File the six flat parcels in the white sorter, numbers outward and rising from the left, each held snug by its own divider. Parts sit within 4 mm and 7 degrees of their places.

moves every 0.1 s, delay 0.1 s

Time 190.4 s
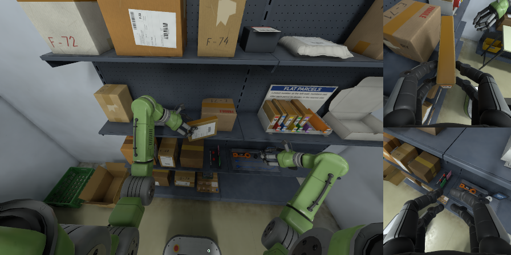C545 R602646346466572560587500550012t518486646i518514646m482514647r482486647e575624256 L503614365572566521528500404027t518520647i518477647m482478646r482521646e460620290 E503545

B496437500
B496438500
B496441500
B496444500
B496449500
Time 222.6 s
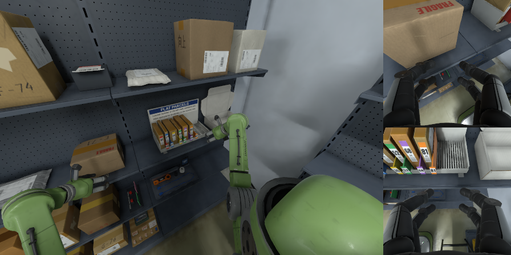C535 R537623402470576557587497549050t518467647i518533646m482533646r482467646e545610298 L398631334499567574600500501045t518531646i518470647m482469646r482531646e436635238 E471535

hold
hold
hold
hold
hold
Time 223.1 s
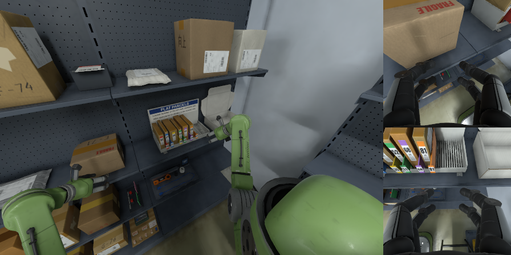C535 R537623401470577557587497549050t518467647i518533646m482533646r482467646e546610298 L398631334499567574600500501045t518531646i518470647m482469646r482531646e436635238 E471535

hold
hold
hold
hold
hold
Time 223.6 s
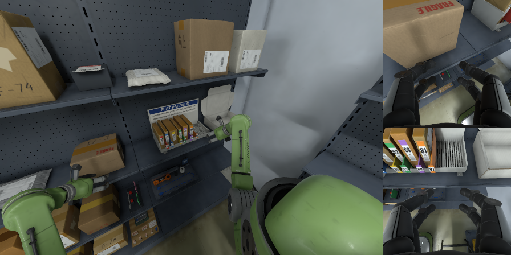C535 R537623401470577557587497549050t518467647i518533646m482533646r482467646e546610298 L398631334499567574600500501045t518531646i518470647m482469646r482531646e436635238 E471535

done
